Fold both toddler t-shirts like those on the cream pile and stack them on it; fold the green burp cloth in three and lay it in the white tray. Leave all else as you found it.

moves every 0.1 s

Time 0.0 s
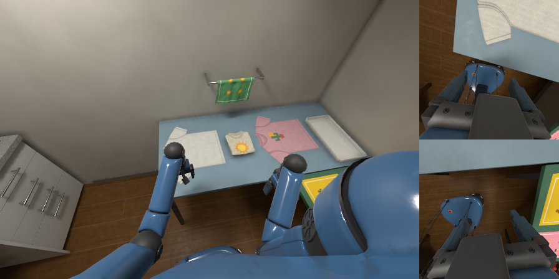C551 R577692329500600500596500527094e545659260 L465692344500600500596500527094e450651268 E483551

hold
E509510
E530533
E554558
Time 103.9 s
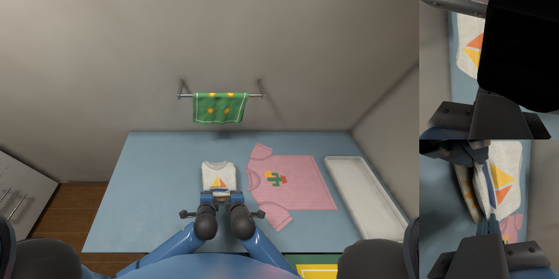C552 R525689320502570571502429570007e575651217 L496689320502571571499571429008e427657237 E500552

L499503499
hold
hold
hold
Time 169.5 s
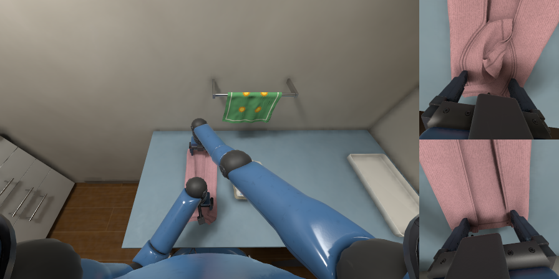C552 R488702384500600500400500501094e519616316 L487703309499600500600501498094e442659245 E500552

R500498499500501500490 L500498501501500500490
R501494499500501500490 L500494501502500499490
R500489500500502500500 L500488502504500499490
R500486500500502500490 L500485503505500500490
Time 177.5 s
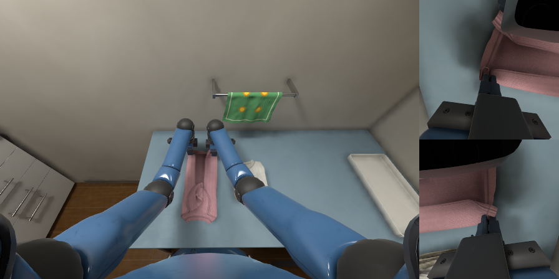C552 R506698379500600504501496600007e532636302 L472698381500600504498504400004e455640301 E500552

R500477492504500500500 L500477492504500500500
R499477491505500500500 L500477491505500500500
R499479491505500500500 L500479490505500500500
R500480490505500500500 L500480489505500500500
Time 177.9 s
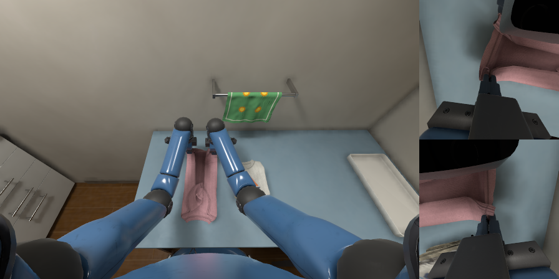C552 R506688376500599511501489599007e533641296 L472688378500599512498512401004e455644295 E500552

R500480488506500500500 L500480488507500500500
R500481486508500500500 L500481486508500500500
R499481484508500500500 L500482484508500500500
R499483483508500500500 L500483482507500500500
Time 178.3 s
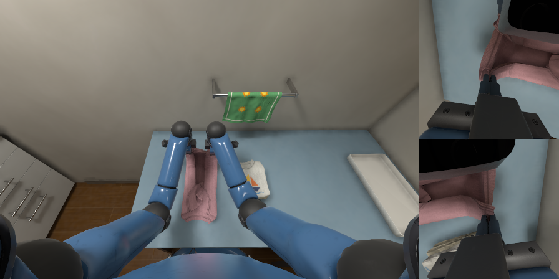C552 R506679369500597523501477597007e534647287 L472679371501597523498523403004e453650286 E500552

R499485483508500500500 L500485481507500500500
R500487482507500499500 L500487481507500500500
R500489481506500499500 L501489481506500500500
R500490480505500500500 L500490480505500500500
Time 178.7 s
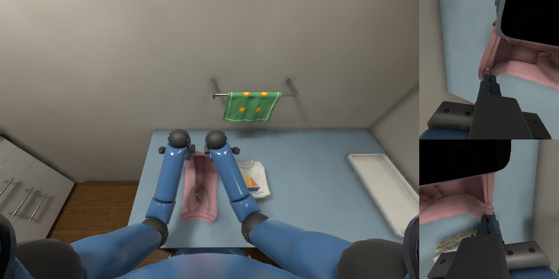C552 R505674361501594533501467594007e536652277 L472674362501594533499533406004e452654276 E500552

R500491479505500500500 L500491479505500500500
R499492478505500500500 L501492478505500500500
R499492477504500500500 L500492477505500500500
R500493477504500500500 L500493477505500500500
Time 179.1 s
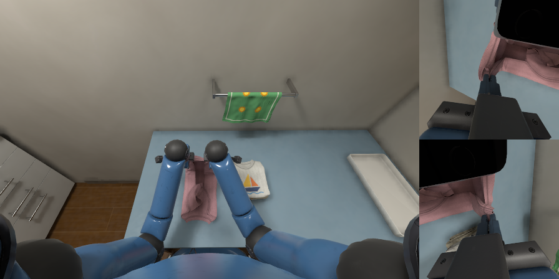C552 R505670351501592540501460592007e539655268 L472670352501591541499541409004e449657265 E500552

R500495477505500500500 L500496476504500500500
R499498476504500500500 L500498476503500501500
R499499476503500500500 L500499477503500501500
R500501477 L501501476502500500500
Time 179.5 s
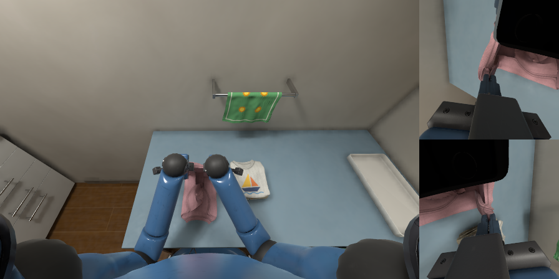C552 R505669341501589545501455589007e542657259 L472669342500589545498545411004e446659254 E500552

R500503476 L500504475
R499505475500500500500 L500505476
R500507476501500500500 L500506476
R500508477 L500507476501500500500
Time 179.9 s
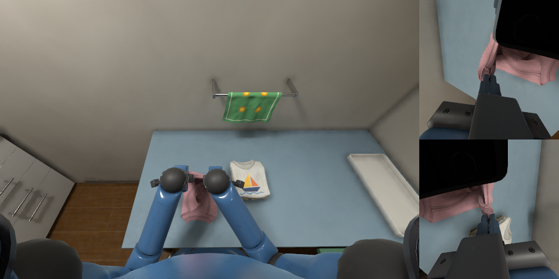C552 R505671331501589546501454589007e548659250 L472671332501589546498546411004e442659243 E500552

R499508477 L500508477
R499509478 L500509478
R500510480 L501510479
R500513480 L500513480
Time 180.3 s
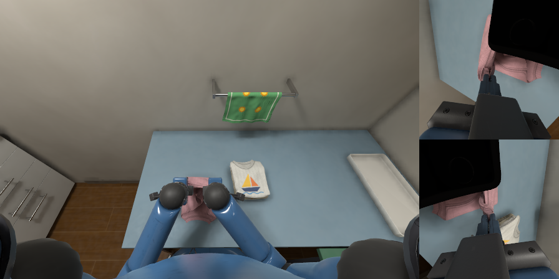C552 R504676320501589546501454589007e554659243 L472676321500589547498547412004e435657233 E500552

R499516481 L500516481
R499518482 L500518482
R500519483 L500519483
R500520486 L500520485
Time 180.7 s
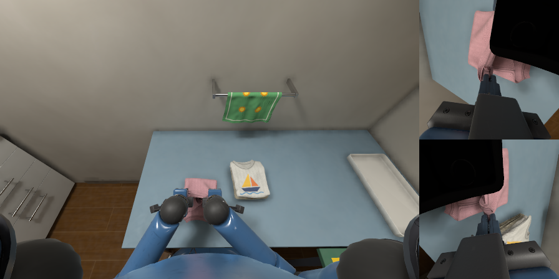C552 R504684313501589546501454589007e560658238 L472684314500589546499546411004e428655224 E500552

R499520488 L500521487
R499521490 L500521489
R500521492 L501521491
R500520493 L500520493
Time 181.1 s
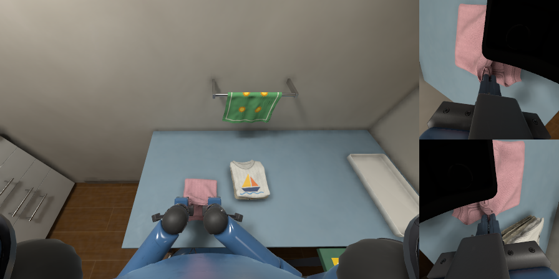C552 R503694308501589546501454589007e565657235 L472693309500589546499546411004e422652220 E500552

R499517495 L500517495
R499512497 L500513496
R500508498 L500508498
R500504499
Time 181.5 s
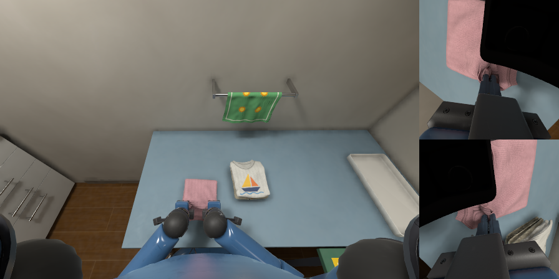C552 R503699307501589546501454589007e567657234 L472698308500589546498547411004e420651219 E500552

L500501500
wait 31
R500500500500500500517 L500500500500500500520
hold
hold
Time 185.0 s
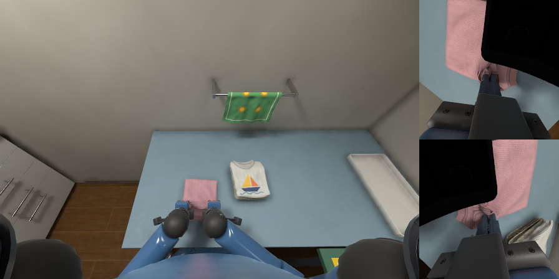C552 R503699307501589546501454589011e567657234 L472699308501589546498546411004e420651219 E500552

hold
hold
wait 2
R500499499 L500499499
R500498497499500500500 L500498497498500500500
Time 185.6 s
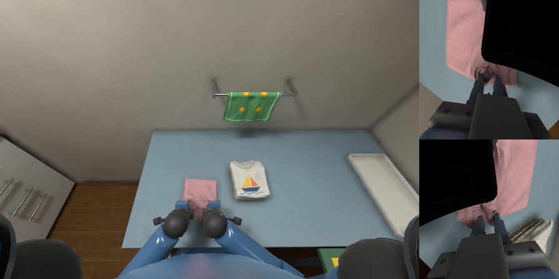C552 R503698307501589546501454589024e567657234 L472699308501589546498546411024e420651219 E500552

R500498494497500500500 L501497494497500500500
R500497493495500500500 L501497493496500500500
R500497492494500500500 L500498491494500500500
R500499491493500500500 L500499491493500499500
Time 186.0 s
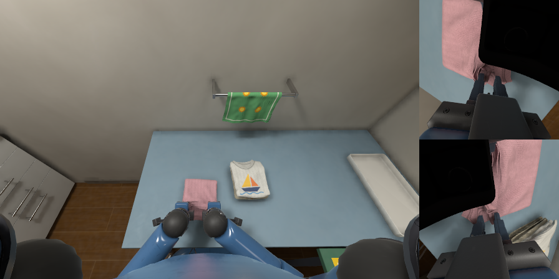C552 R503697304501591540501460591024e567657235 L472698304500592540499540409024e420651220 E500552

R500500491492500501500 L500500492492500500500
R500500492492500501500 L500500492492500500500
R500500493492500500500 L500499492492500500500
R500499492492500500500 L500499492492500500500
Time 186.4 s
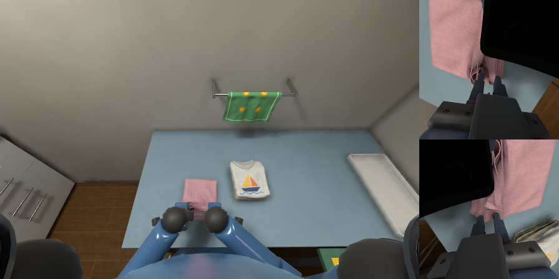C552 R503698300500596529501471596024e564657235 L472697301501596529499529404024e423652221 E500552

R500498489493500500500 L500499490492500500500
R500497487493500499500 L500498487492500500500
R500495490494500499500 L500494489494500500500
R500492495496500500500 L500491495497500500500
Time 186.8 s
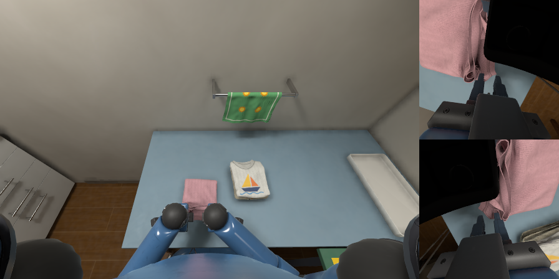C552 R503696296501598519501481598024e563658236 L472696296501598518498519402024e425653222 E500552

R500489498 L500489499
R500486500 L500487500
R500487502 L500487502
R500488505 L500488504
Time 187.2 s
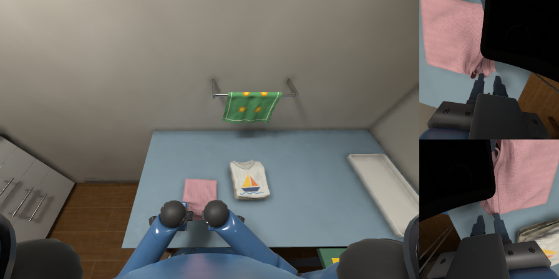C552 R503691295500598517501483598024e561658237 L472691296501598518498518402024e426654223 E500552

R500491507 L500491507
R500493508 L500493508
R500495507 L500495507
R500497505 L500496505
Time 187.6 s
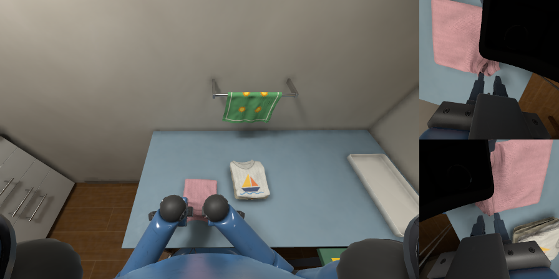C552 R503687298500598517501483598024e559658239 L472687299501598518498518402024e429655225 E500552

R500498502
hold
hold
R500500505500500500512 L500500505500500500512
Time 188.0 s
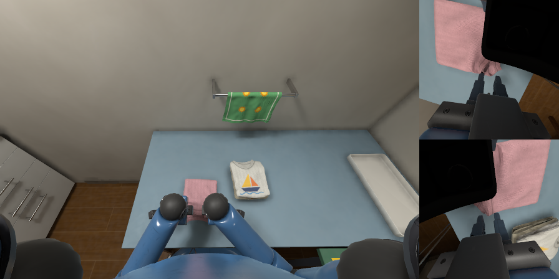C552 R503687299500598517501483598024e558658239 L472687300501598518498518402024e430655226 E500552

R501500511 L500500511
R501500518 L500501518499500500500
R500501524 L500502525
R500503530499500500500 L500503532499500500500
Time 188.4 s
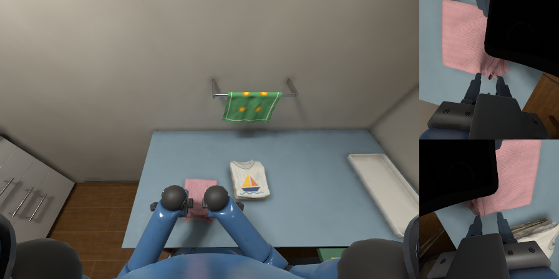C552 R503687307500598517501483598036e554659243 L472687307501599517498517401036e435657232 E500552

R500504535 L500504537
R500504537499500500500 L500504539499500501500
R500505537499500500500 L500505539498500501500
R500507535496501500500 L500507537495500500500
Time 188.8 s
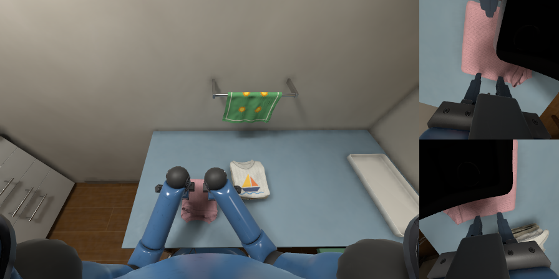C552 R504689322500599515501485599036e547658252 L472690324500599514498514401036e443659246 E500552

R500508533492501500500 L500508535492500500500
R501508529492500500500 L500508531492500500500
R500508524493500500500 L500508525493500500500
R500506516495500500500 L500506517496500500500
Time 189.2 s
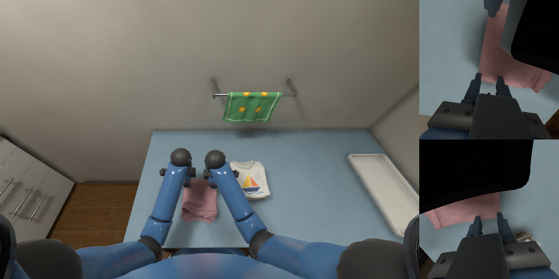C552 R504693335500600503502497600036e540656265 L472694338500600502498502400036e449657263 E500552

R500503510497500500500 L500503510498500500500
R500501504 L500501504
hold
L500500500500500500500
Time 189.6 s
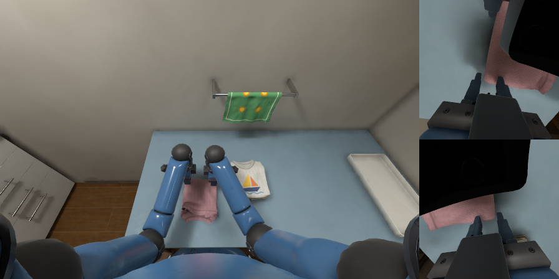C552 R504694338500600500502500600036e539655269 L472694341500600500498500400036e450656267 E500552

hold
hold
hold
hold
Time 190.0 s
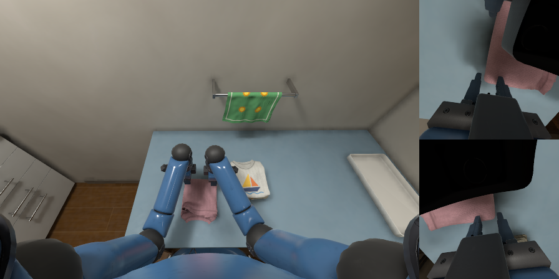C552 R504694338500600500502500600036e539655269 L472695341500600500498500400036e450656267 E500552

R500502500 L501502499
R500505500499500500500 L501505499499500500500
R500508500498500500500 L501508500498500500500
R500511501498500500500 L501510500497500500500
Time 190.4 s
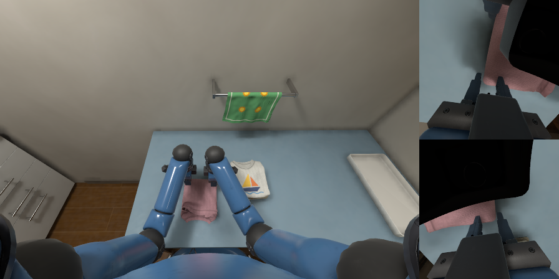C552 R504697338500600498502502600036e539655270 L473697341500600498498498400036e450656267 E500552

R500512501498499500500 L501512499
R500512501498499500500 L501512499498499500500
R500509501498500500500 L501509499498499500500
R500506501 L501505500499500500500
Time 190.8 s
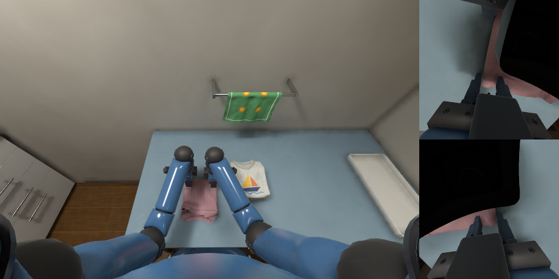C552 R504702339500600495501505600036e539654271 L473702340500600495499495400036e450656268 E500552

L500503500
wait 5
R500502500
L500502500
hold
hold
hold
R500502499500500500464 L500502499500500500464
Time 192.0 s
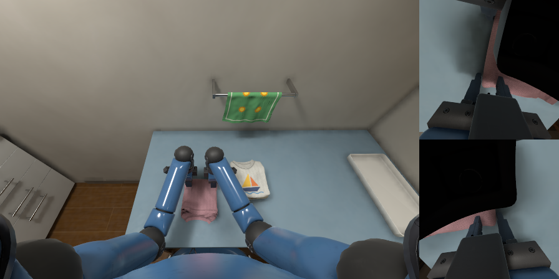C552 R504702339500600495501505600036e539654271 L473702341500600494499494400036e450656269 E500552

R500502497 L500502498
R500502496 L500502496
R500502496 L500502495
R500502496 L500502496
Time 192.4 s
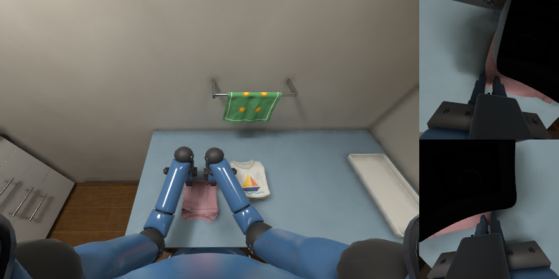C552 R504702338500600495501505600011e539655270 L473702340500600494499494400020e450656268 E500552

R500503496 L499503496
R500503496
hold
R501502498 L499503498
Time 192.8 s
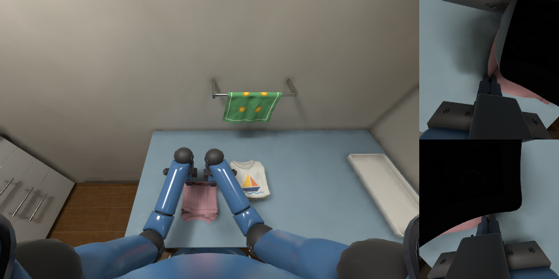C552 R503702337500600495501505600006e539655269 L473702339500600495499495400006e449657267 E500552

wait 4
R500503499
hold
hold
R501500499501500500500 L499500499501500500500
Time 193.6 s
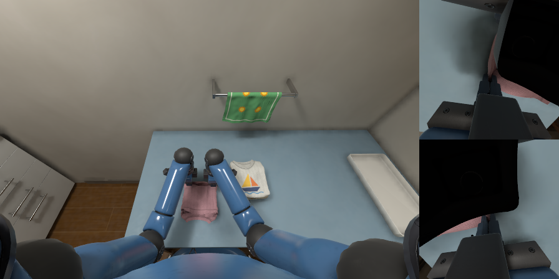C552 R504702337500600495501505600006e539655269 L473702339500600495499495400006e449657267 E500552

R501496499502500500500 L499496498502500500500
R500491500504500500500 L499491498504500501500
R500486501506500500500 L499486499506500501500
R500481501507500500500 L500481499507500500500
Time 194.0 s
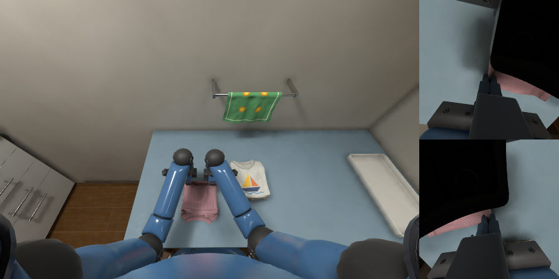C552 R504698337500600501501499600006e540656267 L473698338500600501499501400006e449657263 E500552

R500477501508500500500 L500477500508501500500
R500476502509500499500 L500476501510501500500
R500476503510500499500 L500477502510500500500
R500476504511500500500 L500476504510500500500
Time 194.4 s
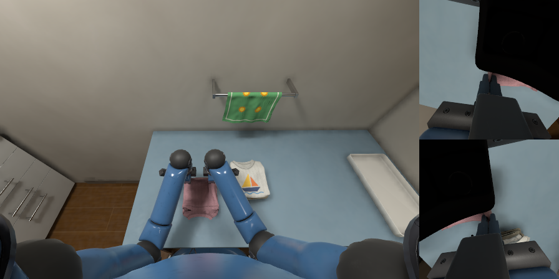C552 R504688338501599515501485599006e541656264 L473688338500599515498515401006e448658259 E500552

R500476505511500500500 L499476505511500500500
R501476506511500500500 L500476505512500500500
R500476506512500500500 L500476506512500500500
R500476507512500500500 L500476507511500500500
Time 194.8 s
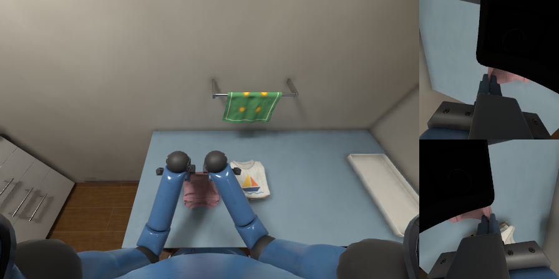C552 R504677340500595532501468595006e541657261 L473677341501595532498532405006e447658256 E500552

R500476508511500500500 L500476508511500500500
R500476508511500500500 L500476508511500500500
R500477508510500500500 L500477508510500501500
R500477507508500500500 L500477508509500500500
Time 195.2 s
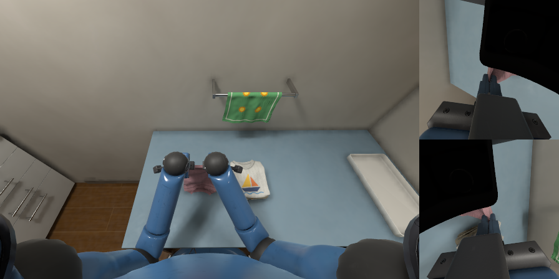C552 R504666344501588547501453588006e541657260 L473666344500589546498546411006e447658255 E500552

R500476508507500500500 L500476508508500500500
R500477509507501500500 L500477508506500500500
R500477509507501500500 L500477509506500500500
R500477509507500500500 L500477510507499500500
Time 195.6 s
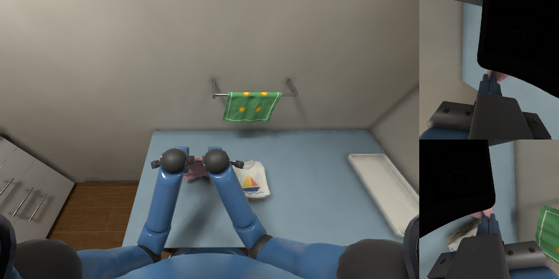C552 R504656347501583556502444583006e539656263 L473656348501583555498555417006e448658259 E500552

R500477510507499500500 L500477510507500500500
R500477511507500500500 L500477511507500500500
R500478511506500500500 L500478511507500500500
R500480510506500500500 L500481510506500500500
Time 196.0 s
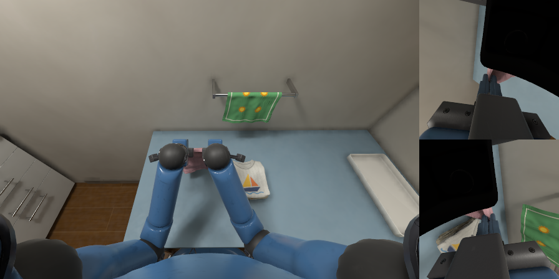C552 R504646352501577564501436577006e537655267 L473646353501577564498564423006e450657263 E500552

R500484509505500500500 L500484509505500500500
R500488506504500500500 L500488506
R500492504 L500492504502500500500
L500496502
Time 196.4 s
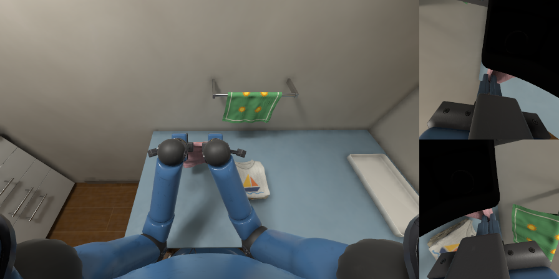C552 R504640355501573568501432573006e535654269 L473640355501574567498567426006e452656266 E500552

R500499500
hold
hold
hold
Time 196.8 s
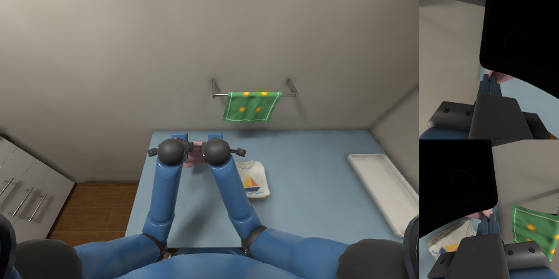C552 R504640355501573568501432573006e535654269 L473640356501574568499568426006e452656267 E500552

hold
hold
hold
hold
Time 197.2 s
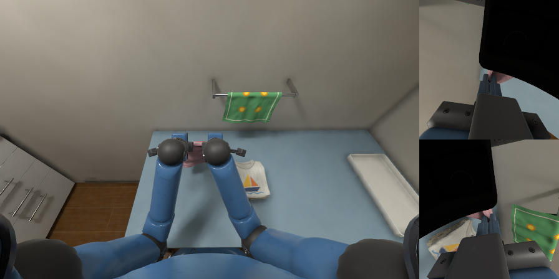C552 R504640355501573568501432573006e535654269 L473640356501574568499568426006e452656267 E500552

hold
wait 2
R503499502501500500500 L503499501501500500500
R507498504502500500500 L506498504502500500500
R512497507504500500500 L511496507504500500500
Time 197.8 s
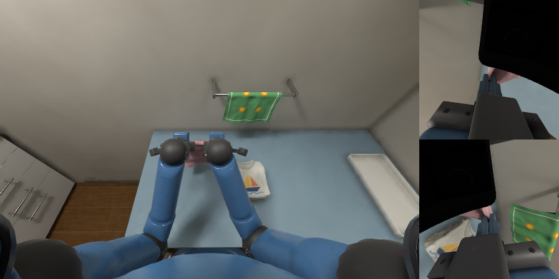C552 R506640356501572569501431572006e536654269 L475640357501572569499569428006e452656267 E500552

R516495510505500500500 L517495509505500500500
R520494512506500500500 L521494512506500500500
R524493514507501500500 L524493515507500500500
R525493515508501499500 L525494515507500500500
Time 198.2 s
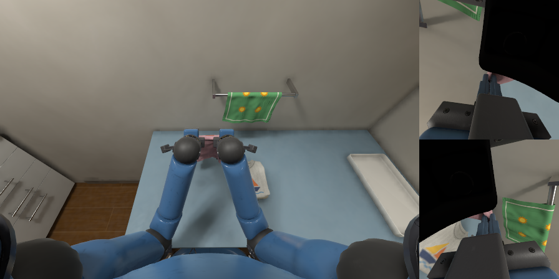C552 R516637362502565576501424565006e540655268 L485637363501566575499575434006e456655269 E500552

R524493515508500499500 L524494514507500500500
R521494513507500500500 L521494513507500500500
R518495510505500500500 L518494511506500500500
R513496507504500500500 L513495507504500499500
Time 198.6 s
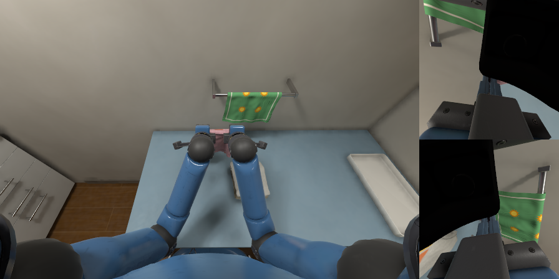C552 R524635367502558581501419558006e543656266 L494635368501559581499581441006e460654271 E500552

R508497505 L508497504503500499500
L504499502
R501499500501500500500
R500500500
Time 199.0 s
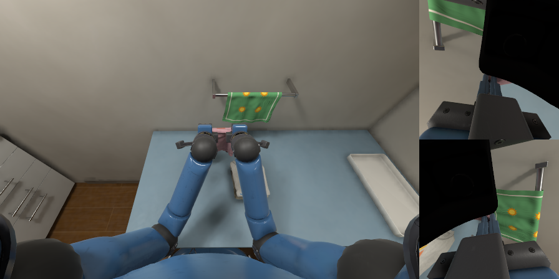C552 R526634368501557582501418557006e544656266 L495634369501557582500582443006e460654271 E500552

hold
hold
hold
B500497500
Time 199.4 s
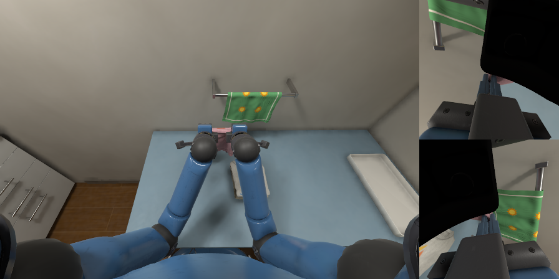C552 R526635368501557582501418557006e544656265 L495634369501557582500582443006e460654271 E500552

B501487500
B503472500
L504500500500500501500 B505459500
B506451499
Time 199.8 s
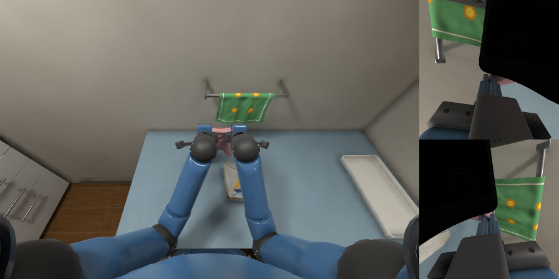C552 R526634368502557582501418557006e543656266 L496634369501557582500582443006e459654271 E500552

L507500501 B506448498
B505449499
B504456500
B504468500
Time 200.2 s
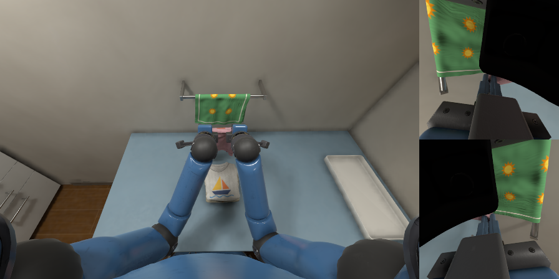C552 R525635368501557582501418557006e541656265 L495635368501557582499582443006e457654271 E500552

B502481500
hold
hold
hold
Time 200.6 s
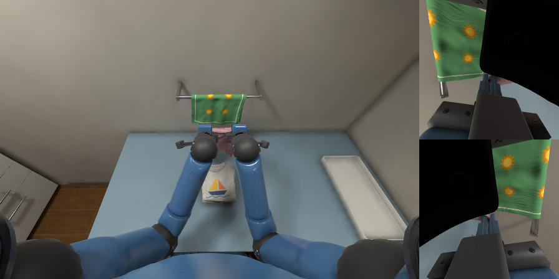C552 R526635368501557582501418557006e544656265 L495635368501557582499582443006e460654271 E500552

hold
hold
hold
hold
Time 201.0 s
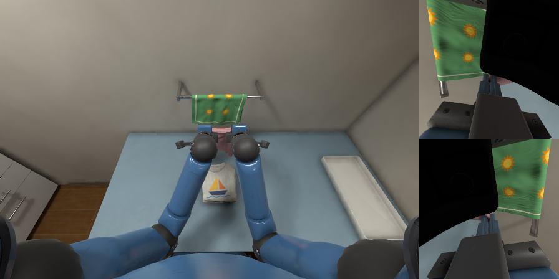C552 R526635368501557582501418557006e543656265 L495635369501557582499582443006e460654271 E500552

hold
hold
hold
hold
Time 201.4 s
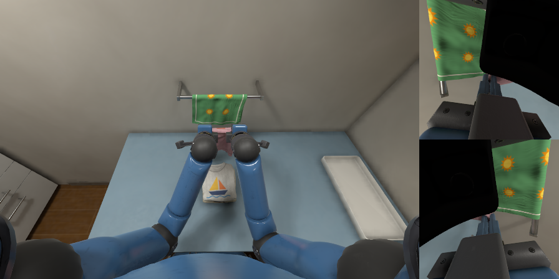C552 R526634368501557582501418557006e545656266 L495634369501557582499582443006e461654271 E500552

hold
hold
hold
hold
